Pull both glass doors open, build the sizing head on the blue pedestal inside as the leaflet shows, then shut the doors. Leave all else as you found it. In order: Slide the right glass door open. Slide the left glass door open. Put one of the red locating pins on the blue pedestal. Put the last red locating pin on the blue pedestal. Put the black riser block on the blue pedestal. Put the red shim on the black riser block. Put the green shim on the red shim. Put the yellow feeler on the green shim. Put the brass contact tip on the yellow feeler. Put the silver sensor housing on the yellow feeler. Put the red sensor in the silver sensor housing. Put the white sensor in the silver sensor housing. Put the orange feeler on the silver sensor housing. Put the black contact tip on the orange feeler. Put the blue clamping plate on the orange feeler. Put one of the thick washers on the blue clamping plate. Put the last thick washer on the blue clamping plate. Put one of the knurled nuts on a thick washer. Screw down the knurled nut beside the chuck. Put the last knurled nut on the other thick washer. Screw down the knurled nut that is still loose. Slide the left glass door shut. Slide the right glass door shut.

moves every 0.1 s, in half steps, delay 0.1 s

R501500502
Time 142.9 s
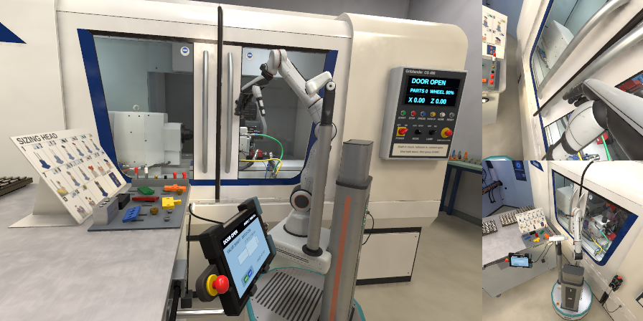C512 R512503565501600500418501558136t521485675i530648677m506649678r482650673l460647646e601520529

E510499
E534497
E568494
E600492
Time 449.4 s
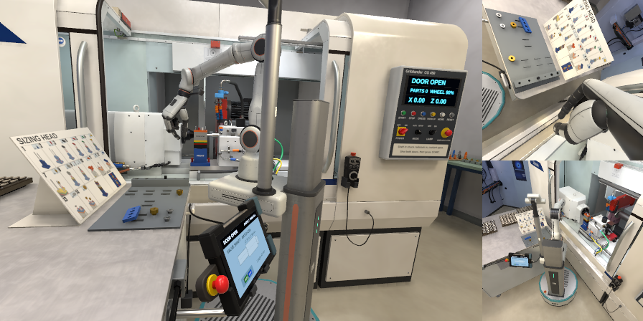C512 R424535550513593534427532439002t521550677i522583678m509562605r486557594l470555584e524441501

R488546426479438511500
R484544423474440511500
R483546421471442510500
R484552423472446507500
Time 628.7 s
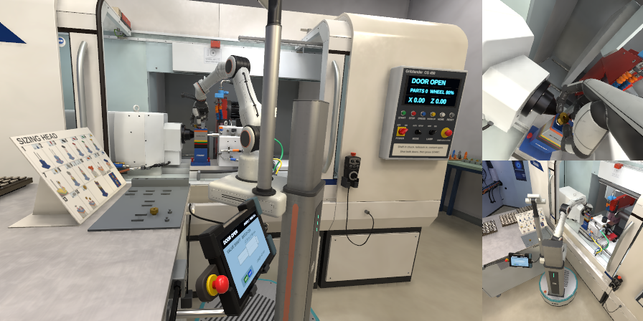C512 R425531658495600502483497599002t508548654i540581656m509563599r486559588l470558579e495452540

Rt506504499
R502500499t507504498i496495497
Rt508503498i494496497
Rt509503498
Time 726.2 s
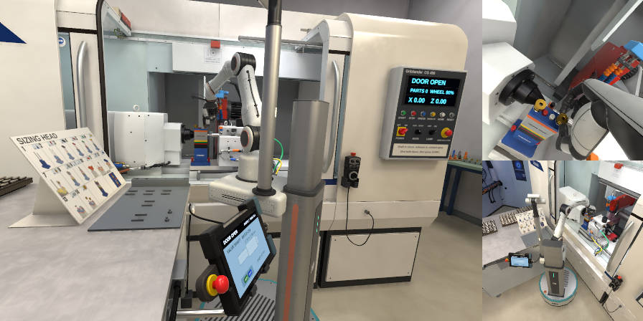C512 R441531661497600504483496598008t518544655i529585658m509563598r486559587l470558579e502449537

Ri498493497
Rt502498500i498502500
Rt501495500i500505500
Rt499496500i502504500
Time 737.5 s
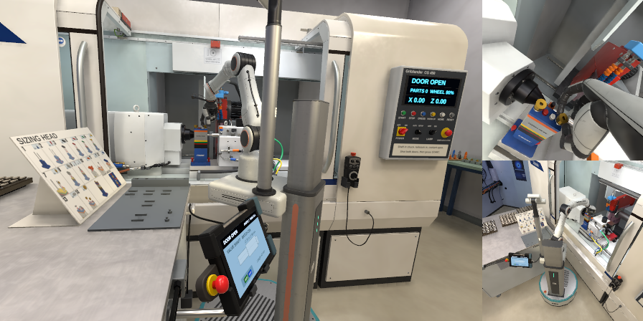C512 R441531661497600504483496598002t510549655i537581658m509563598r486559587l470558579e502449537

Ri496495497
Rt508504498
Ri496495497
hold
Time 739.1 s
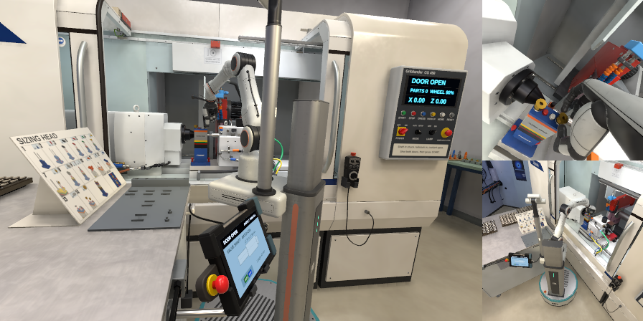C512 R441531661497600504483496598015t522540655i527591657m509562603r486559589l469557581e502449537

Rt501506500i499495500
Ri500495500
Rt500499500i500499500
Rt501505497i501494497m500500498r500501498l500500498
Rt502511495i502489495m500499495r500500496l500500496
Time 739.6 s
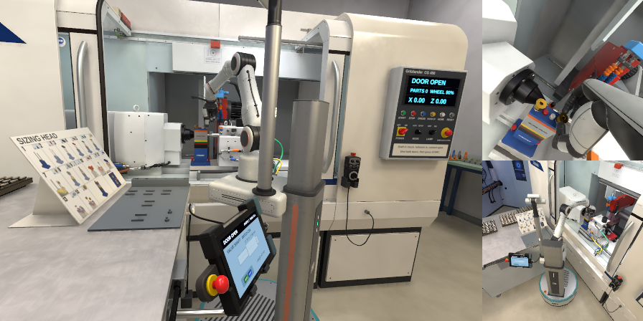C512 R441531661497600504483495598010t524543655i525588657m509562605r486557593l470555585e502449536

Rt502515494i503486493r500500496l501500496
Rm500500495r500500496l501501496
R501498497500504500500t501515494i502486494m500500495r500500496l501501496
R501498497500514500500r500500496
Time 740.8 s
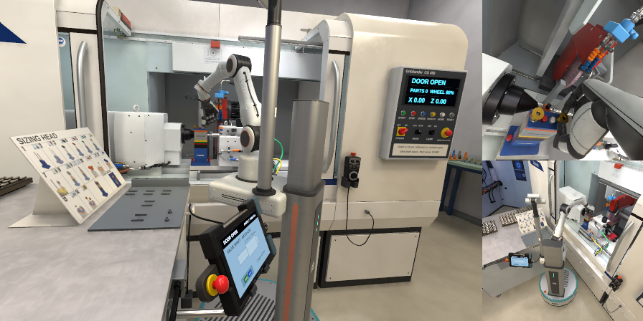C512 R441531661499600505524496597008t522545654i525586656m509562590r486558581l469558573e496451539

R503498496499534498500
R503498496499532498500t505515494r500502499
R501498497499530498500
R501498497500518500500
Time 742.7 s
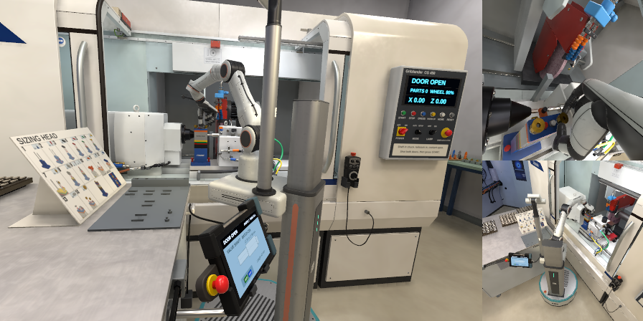C512 R441531660501600505553496584013t522542655i525589657m509564589r486561579l469559572e489456544

Rt502495500m500497510r500497509l501498504
Ri500503500m500498510r500500507l501498507
Rm499500508r500499504
R508494489m499501506r500500503l500500504
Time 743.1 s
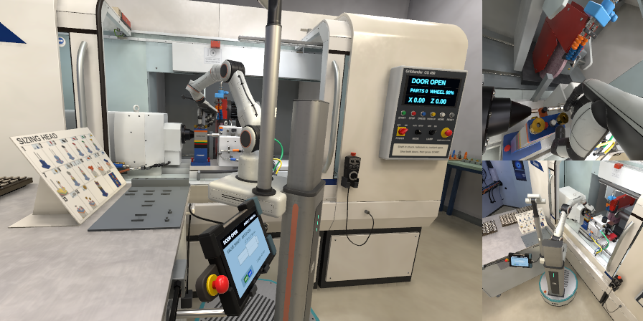C512 R441531660501600505553496584023t523536655i524598656m509561599r486558587l469557578e489456544

R514490475r500500503l500500502
R527482451r500500503l501500502
R538476432r500500503l501500502
R540474427l501500502
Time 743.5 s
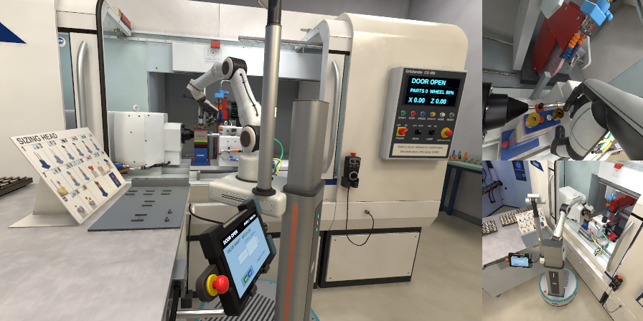C512 R444530655501600505553496584023t523536655i524597656m508562605r486558591l469556582e493452539

R537476430r500499502l500499502
R531480440r500499501
R527484451
R519490471
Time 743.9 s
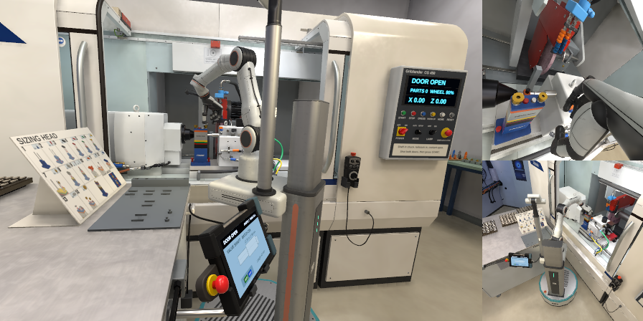C512 R452525641500600506553495584023t523536655i524597656m508562605r486557594l469555585e502445526

Rl501500500
hold
R500500500
hold
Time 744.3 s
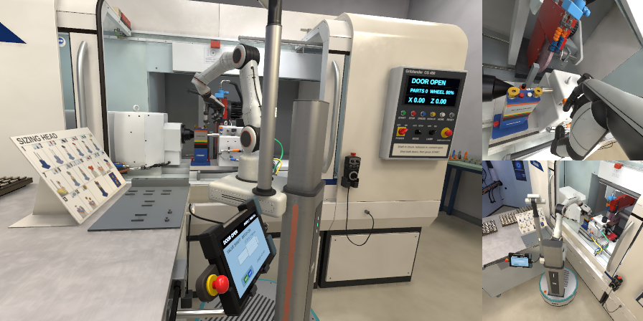C512 R454524637501600505553495584023t523536655i524597656m508562605r486557594l470555585e504444523

B492501507
B477502520
B461503534
B452504542
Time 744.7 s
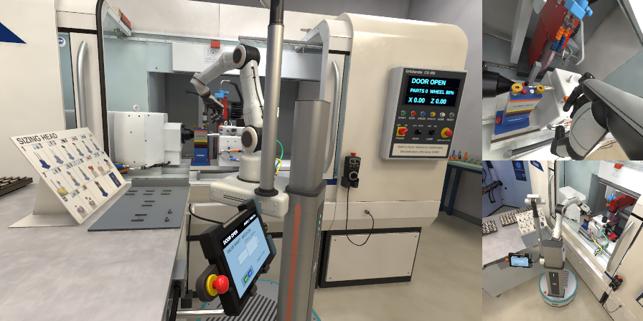C512 R453524635501600504552496585023t523536655i524597656m508562605r486557594l470555585e506444520

B450505544
B455504540
B466503531
B482501517
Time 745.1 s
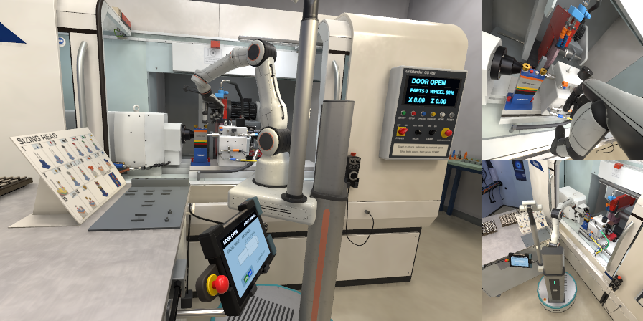C512 R455523610500600505540495591023t523536655i524597656m508562605r486557594l470555585e521444505

hold
hold
hold
hold
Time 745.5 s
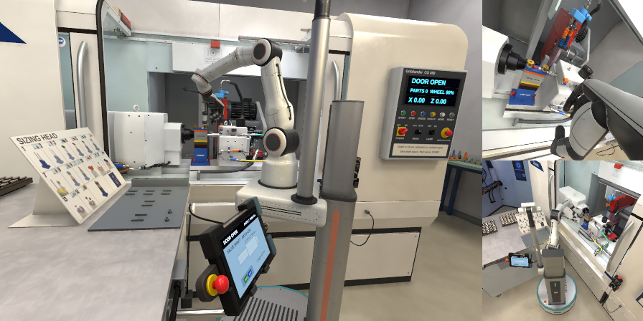C512 R455524605500600505537495593023t523536655i524597656m508562605r486557594l470555585e524444502

hold
E488495
E462486
E428475
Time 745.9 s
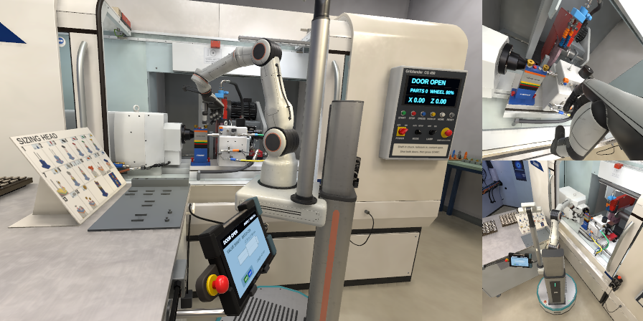C512 R455524605500600505537496593023t523536655i524597656m508562605r486557594l470555585e524444502

E398465
E380458
E379458
E396464
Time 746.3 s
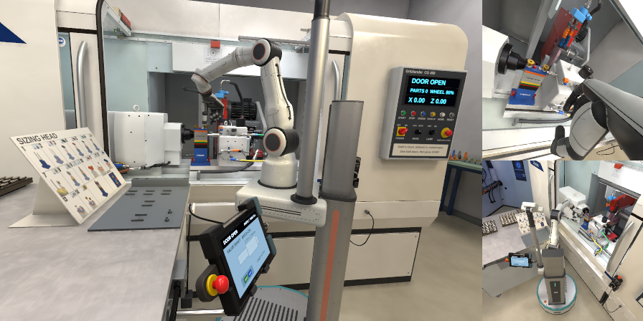C512 R455524605500600505537496593023t523536655i524597656m508562605r486557594l470555585e524444502

E428475
hold
hold
hold
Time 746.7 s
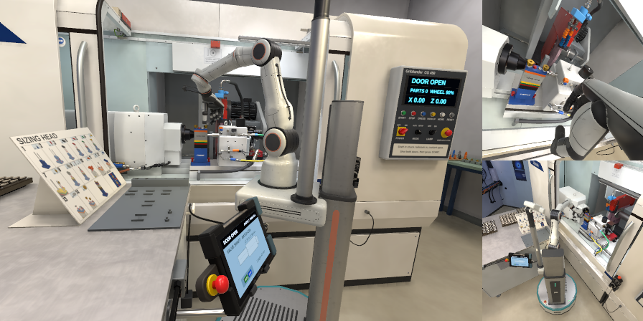C512 R455524605500600505537496593023t523536655i524597656m508562605r486557594l470555585e524444502

hold
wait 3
Rt500499502i499502503m500500502
Rt501490513i499514515m500500517r500498507l500499502
Rt501475521i499532521m498519549r499500536l503495520
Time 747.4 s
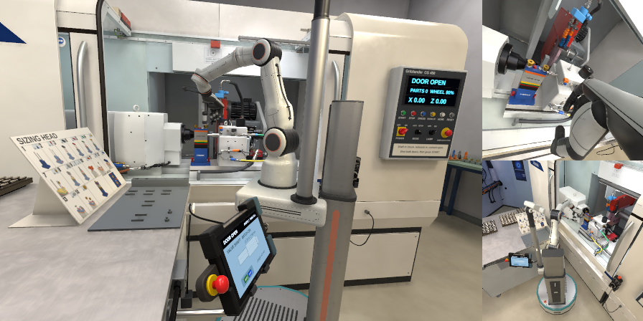C512 R455524605500600505537496593023t523535655i524598657m508562605r486557594l470555585e524444502

Rt502457517i503543515m497562566r495535571l498517556
Rt500463507i507533504m498574549r496579568l490565564
Rt497478500i506514499m500557519r497589536l488593534
Ri504504499m500527501l490570502
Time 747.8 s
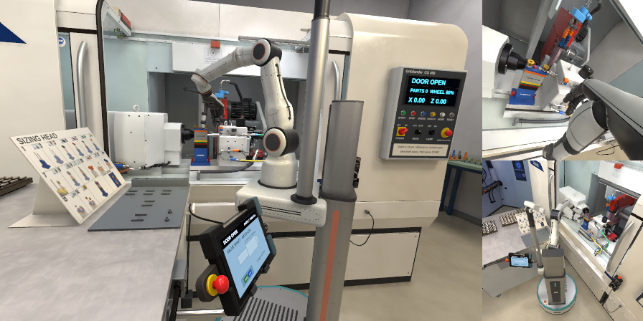C512 R455524605500600505537496593116t525494677i526645678m505617676r482592668l467575645e524444502

Rt498496499m500515500r501522497l500526493
Rl501508496
hold
Rt500501500i500499500m500499500l500502499
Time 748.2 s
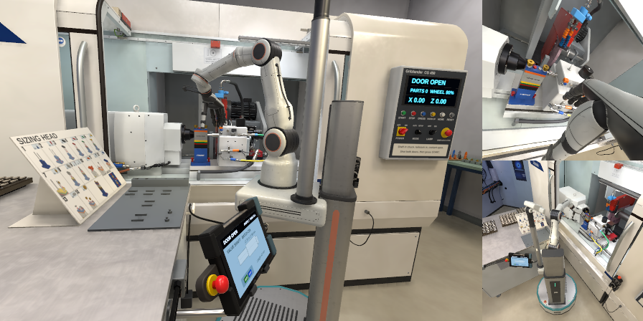C512 R455524605500600505537496593136t522485675i530649677m506648678r482649673l460644648e524444502

R486498492499494497500t500506501i500494501m500493500r500494500l500496502
R464494482496484491500t500511501i500489501m500488500r500489500l500491505
R440492472494474483500t500515501i500486501m500488500r500489500
R420490463495464476500t499513500i500488500m500488500r500489500l500494503
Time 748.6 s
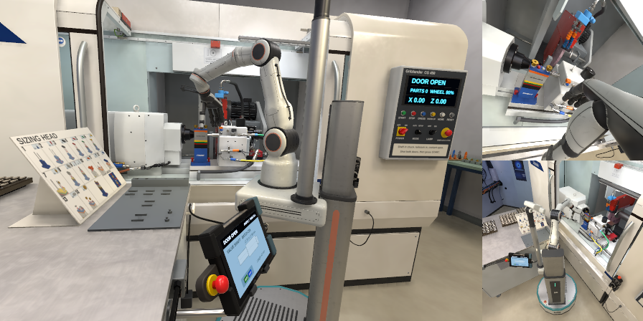C512 R452523604503600504532496595129t522491676i530641678m506641678r482643673l460642649e523445503

R405490457494458474500t499512500i500489500m500488500r500488500l501493503
R397488450496454470500t500512500i500489500m500488500r500488500l501491503
R394488448499452469500t500513500i500489500m500488500r500488500l501490503
R393488445501452470500t500511500i500489500m500488500r500488500l500491502
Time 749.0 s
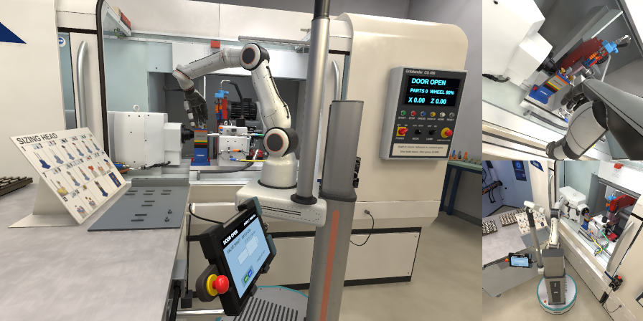C512 R433521595523597504502496600096t521508677i530625678m506625678r482628673l461631653e511449505

R391488444504452470500t500510500i500489500m500488500r500488500l500489501
R392490442507452472500t500509500i500488500m500488500r500488500l500487500
R397490443511452474500t500509500i500495500m500495500r500495500l500489500
R399490444512452475500t500502500i500495500m500496500r500495500l500496500
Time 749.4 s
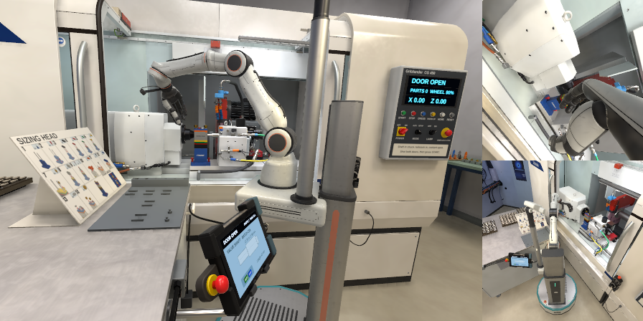C512 R412519585540590516470497595070t521520677i530612678m506611678r482614673l461619655e496456504

R399490444514452476500t500502500r500496500l500496500
R400490442518452476500
R402490441522452478500t501511498i500494499m500496499l500498500
R403490444523452481500t500502500i500498500m500499500
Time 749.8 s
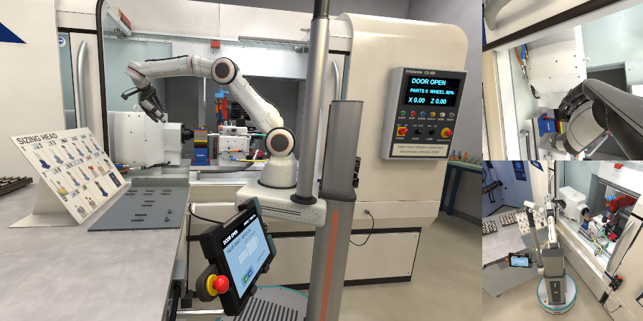C512 R387516572548576544434498575058t521526677i530605678m506606678r483606673l461609655e483465499

R403490444523450483500i500501500
R405492445525452484500
R406492443528450488500m500501500
R405492445530450492500t500499500
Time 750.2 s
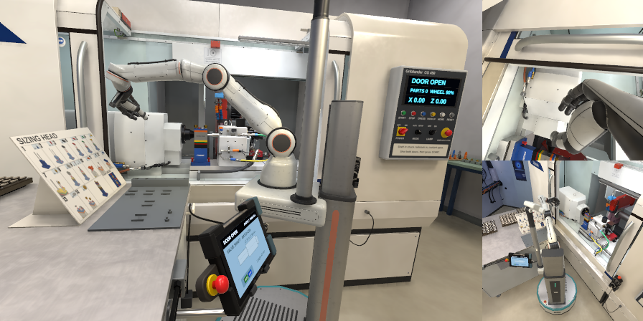C512 R365513561538559572412500547055t521529677i530605678m506604678r483606673l461609655e475471492

R408490447531450495500
R409492450531450495500
R409492450532448497500
R411492451531450502500
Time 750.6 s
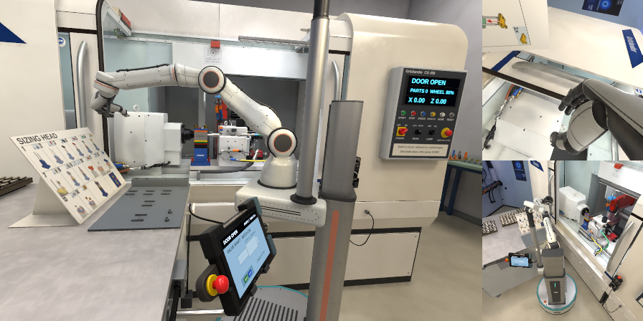C512 R343511549511538592401500512056t521528677i530605678m506605678r483606673l461609655e473474487

R410492452530448504500
R409494454531448506500
R412494468529450510500
R414496485526454511500
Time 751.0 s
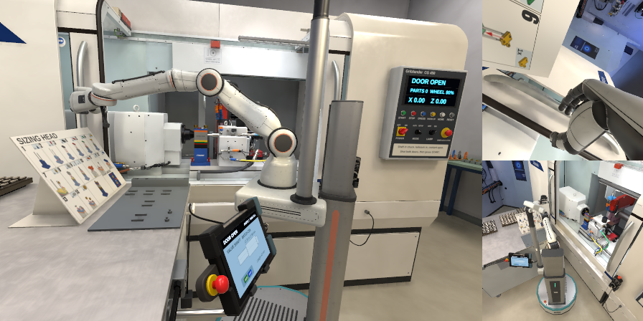C512 R321508538477515596403500476056t521528677i530605678m506605678r483606673l461609655e471477486

R433498517518466508500
R458500549508480502500
R475496571
R482494575499496502500
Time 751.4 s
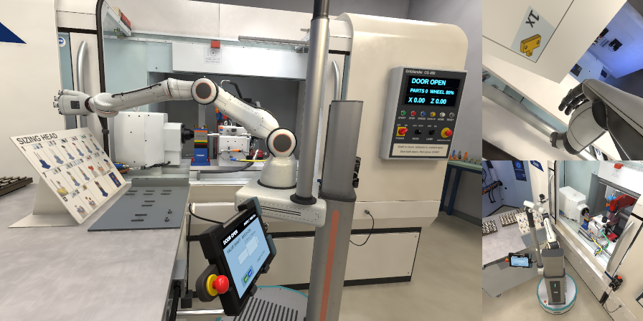C512 R304507539455500589411501455056t521528677i530605678m506605678r483606673l461609655e466485491

R483496566
R487496559
R491498548
R494496538
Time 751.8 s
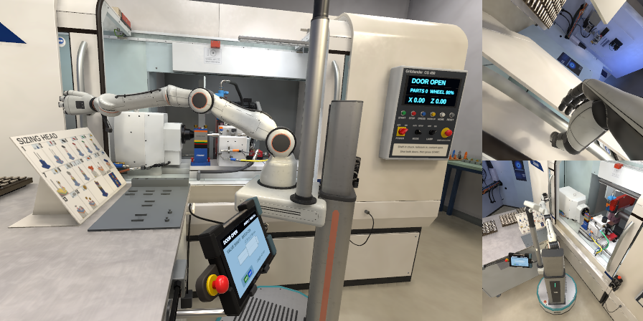C512 R300507553454500589411500454056t521528677i530605678m506605678r483606673l461609655e462494497

R496496523
R500496512
hold
hold
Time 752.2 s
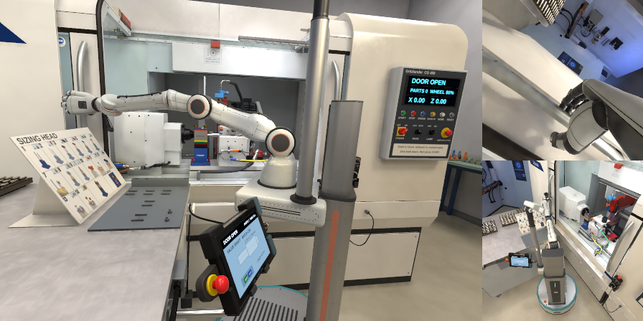C512 R298507558453500589411500453056t521528677i530605678m506605678r483606673l461609655e460499500

hold
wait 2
R507498504
hold
hold
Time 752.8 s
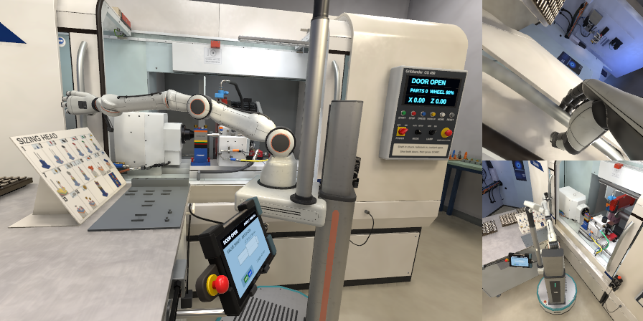C512 R298507558453500588412500453056t521528677i530605678m506605678r483606673l461609655e460498500

hold
Rt500504500i500496500m500497500r500496500l500497500
Rt500509500i500491500m500491500r500491500l500492500
Rt500512500i500488500m500488500r500488500l500489500
Rt500503500i500498500m500499500r500495500l500494500
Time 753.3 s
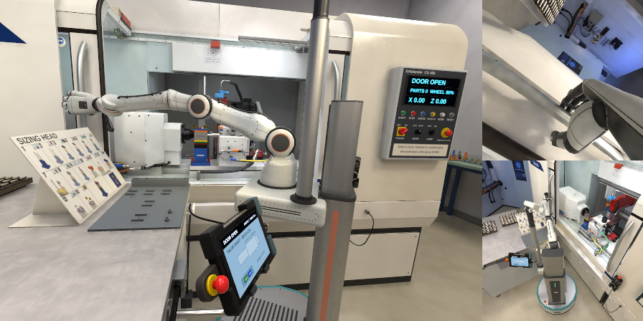C512 R299507558453500588412500453048t521532677i530601678m506602678r483602673l461605655e460498500

Rt501513497i500493498m500497499r500496500l500494500
Rt500502500i500497500m500496500r500498500l500497500
Rt500502500m500495500
Rt500500501m500499500
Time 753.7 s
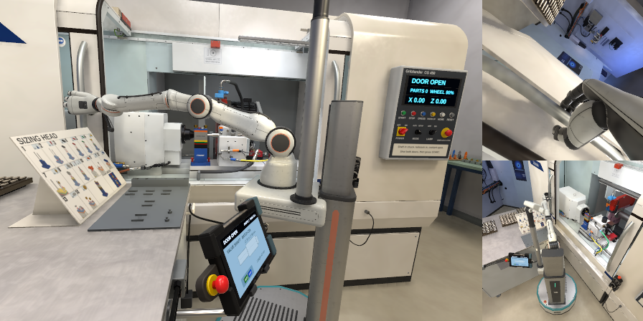C512 R299507558453500588412500453031t522543675i530593677m506596678r483594673l461597655e460498500

Rt501515496i500492498m500497499
Rt500502500i500498500m500499500
Rt499495501i500502500
hold
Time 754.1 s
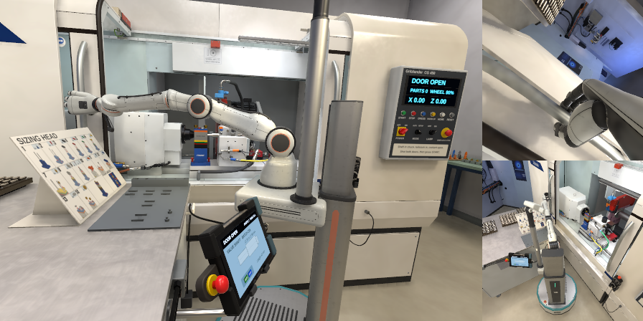C512 R299507558453500588412500453017t522550674i530587677m506591677r483593673l461596655e460498500

R506498501
R514498504500502500500
R528498504500504500500
R549498507500508500500
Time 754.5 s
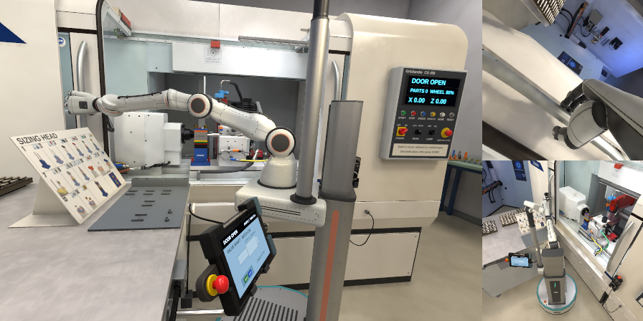C512 R299507559454500589411500454029t521541676i530592678m506591678r483593673l461596655e461497500

R575498511499512502500l501496499
R602498515499514502500i500492499r500491497l501492499
R623498518498516503500i500487498m500490497r501487497
R631498521497518505500i500484497m500488496r501485496l501489499
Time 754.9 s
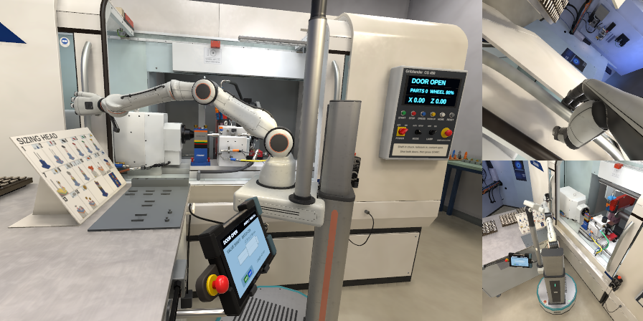C512 R310507560460499592408502460039t521541676i530603680m506601680r481604675l460604656e469481498

R629498521498520503500i500483497m500487496r501483495l501488499
R623498523498522503500i500485497m500489496r501484495l502488499
R619500522496522502500m500492497r501487496
R616500523496522502500m500496498
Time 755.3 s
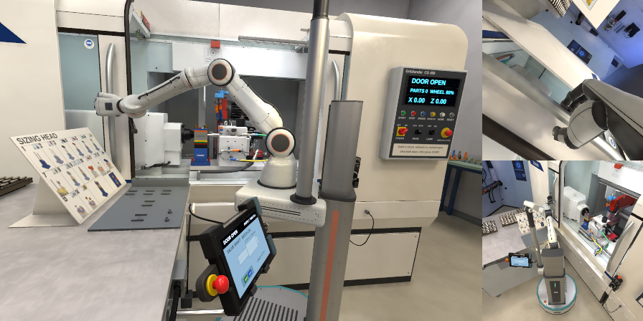C512 R334506563469499595405501469029t521541676i530591678m505591678r482594673l460595655e483464496

R616500523499524502500i499497499
R616500523499524502500i499499499m501500499r501493498l500498500
R620500523496524502500i499500500m501500500r501494498l500499500
R622500524496524502500i500499500m501500500
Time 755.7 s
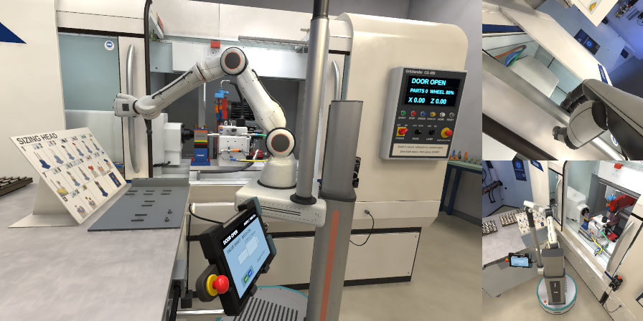C512 R360506566483498599401501483026t521541676i530587677m506589676r482591672l461592655e495455494

R624500525496524502500i500499500m500499500l501498499
R624500525498524503500
R624500525497524505500i500498499r500491497l501497500
R622500524495524504500m500499500l500497500
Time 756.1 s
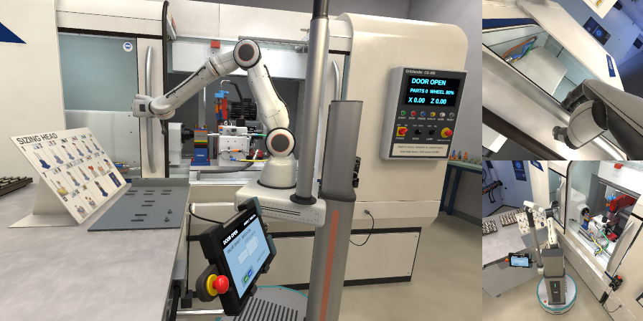C512 R384506569496498600400502496028t521541676i529590678m506591677r483594673l461595654e508448492

R622500524495524504500
R621500522498524503500i500499500r501491497
R621502522498524503500m500501500r501491498
R624502521497524505500i501500500l500493500
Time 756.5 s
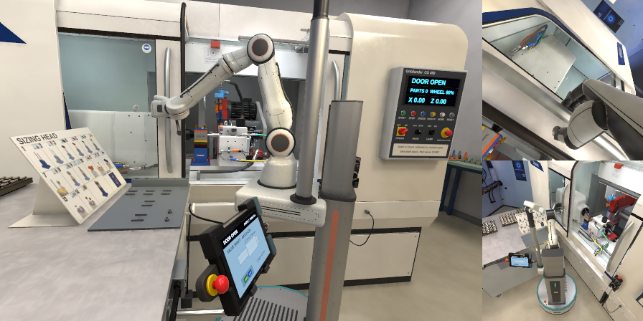C512 R408506573510499599401502510028t521541676i530590677m506590677r482593672l461598655e520444490

R624500521499522506500
R618500520499522506500l501490499
R608500516499520506500l501488499
R593500515499518506500i499500500l501488498
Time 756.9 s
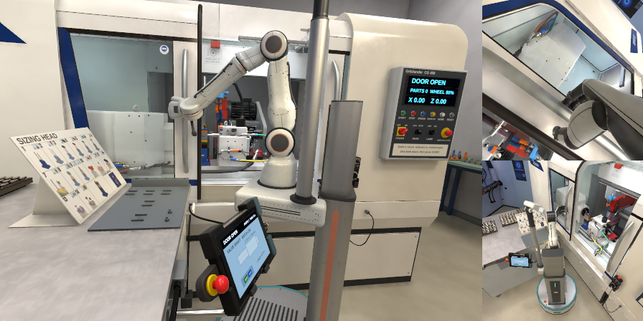C512 R429506576521498598402502521029t521541676i531591678m506591677r482592673l460601656e532441488

R576500512499514506500l501488498
R562502508500512504500r500496498
R553500505500510504500i500501500r500498499l501492499
R544500504501508503500r500500499
